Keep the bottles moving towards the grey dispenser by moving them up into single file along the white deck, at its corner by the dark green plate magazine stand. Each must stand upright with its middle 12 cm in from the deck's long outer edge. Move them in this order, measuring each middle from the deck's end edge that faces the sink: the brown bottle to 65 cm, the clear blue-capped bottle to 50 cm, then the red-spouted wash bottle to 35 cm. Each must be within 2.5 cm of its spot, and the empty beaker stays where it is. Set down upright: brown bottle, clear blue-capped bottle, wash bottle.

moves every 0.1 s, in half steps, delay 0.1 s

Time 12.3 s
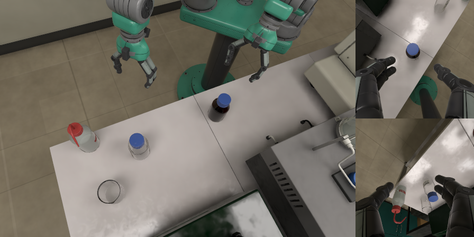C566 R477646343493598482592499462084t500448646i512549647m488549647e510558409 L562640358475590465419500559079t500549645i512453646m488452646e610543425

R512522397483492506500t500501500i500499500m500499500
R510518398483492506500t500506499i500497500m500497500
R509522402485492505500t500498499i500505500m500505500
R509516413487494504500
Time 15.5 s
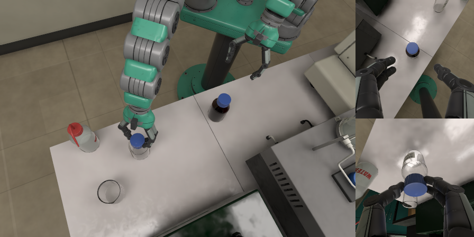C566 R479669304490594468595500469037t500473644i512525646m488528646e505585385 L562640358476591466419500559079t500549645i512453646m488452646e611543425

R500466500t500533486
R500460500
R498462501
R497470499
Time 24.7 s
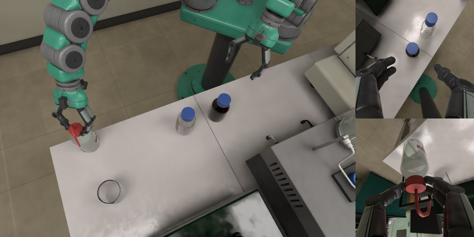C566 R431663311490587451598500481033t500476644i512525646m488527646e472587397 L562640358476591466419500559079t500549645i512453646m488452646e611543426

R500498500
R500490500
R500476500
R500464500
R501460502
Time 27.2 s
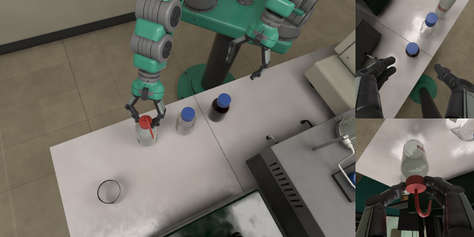C566 R486659316490586451598501481033t500476644i512525646m488526646e515568402 L562640358476591466419500559079t500549645i512453646m488452646e610543426

R504524501
R501518502
R499510503
hold
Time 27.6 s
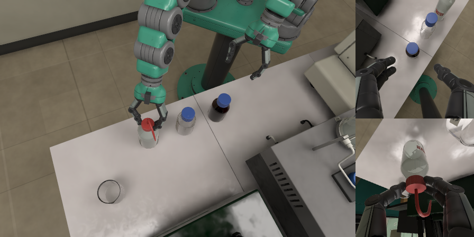C566 R487663316490587451598500481033t500476644i512525646m488526646e515570401 L562640358476591466419500559079t500549645i512453646m488452646e611543426

hold
R500502500t500524491i500481494m500479493
Rt500508498i500493499m500492499
Rt500499500i500501500m500501500
Rt500499500
Rt500499500i500502500m500502500
Rt500499500i500502500m500502500
Rt500495500i500506500m500505500
Rt500493500m500505500
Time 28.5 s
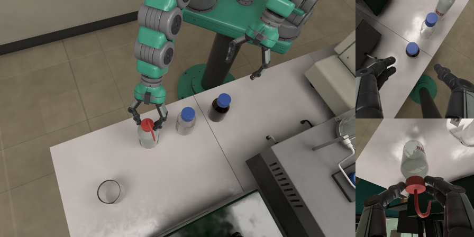C566 R487663316490587451598500481038t500472645i512527646m488529646e515570400 L562640358476591466419500559079t500549645i512453646m488452646e611543426

Rt500493500
Rt500496501
R501496502t500497501i500503501m500503500
R501480508t500493500i500509500m500508500
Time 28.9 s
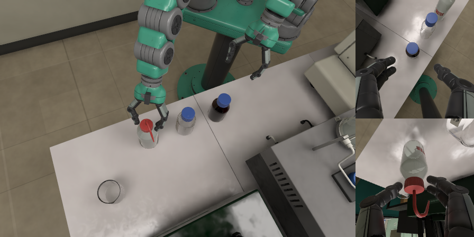C566 R487663316490587451598500481050t500465645i512532646m488533646e515570400 L562640358476591466419500559079t500549645i512453646m488452646e611543426

R504460518t500488500i500514500m500513500
R505436528t500483500i500517500m500517500
R508418535i500514500
R510412543m500508500
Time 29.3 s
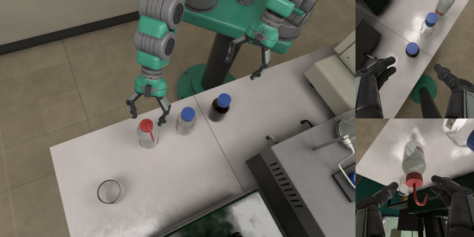C566 R488653321490586451598500481079t500451646i512547647m488547647e517562408 L562640358475591466419500559079t500549645i512453646m488452646e611543425

R513418546
R516434547
R515452544m500501500
R511468534
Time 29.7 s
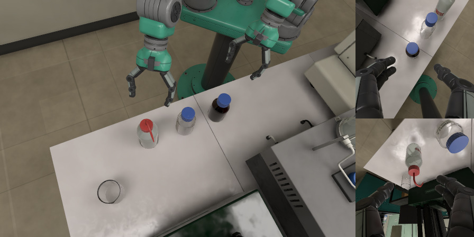C566 R491638331490586450598500481089t500446645i512553646m488552647e522552419 L562640358475591466419500559079t500549645i512453646m488452646e611543425

R510476524
R506488513
hold
hold
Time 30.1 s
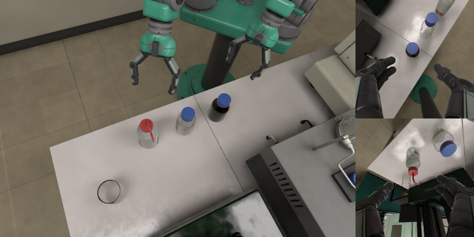C566 R492634335490586451598500481089t500446645i512553646m488553647e523550423 L562640358475591466419500559079t500549645i512453646m488452646e611543425

hold
hold
hold
hold
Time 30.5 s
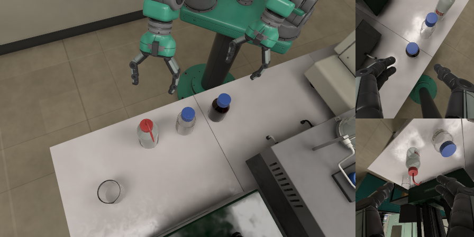C566 R492634335490587451598500481089t500446645i512553646m488553647e523550423 L562640358476591466419500559079t500549645i512453646m488452646e611543426

hold
hold
hold
hold
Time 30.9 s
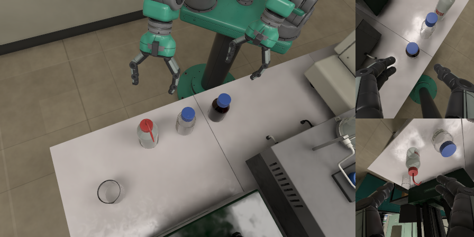C566 R492634335490587451598500481089t500446645i512553646m488553647e523550423 L562640358476591466419500559079t500549645i512453646m488452646e611543426

done
